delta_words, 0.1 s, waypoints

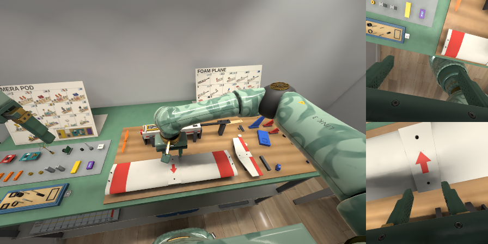R -42 464 255, 0 100 0, -99 0 -14, 50. L -379 234 164, 0 100 0, 99 0 14, 110. Base. Head -8 46. Camera 563, 0 72 69, 100 0 0

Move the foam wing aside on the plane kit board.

R down 2 near 1 cw 1 open 9 L right 0 tipaway 0 B500500500
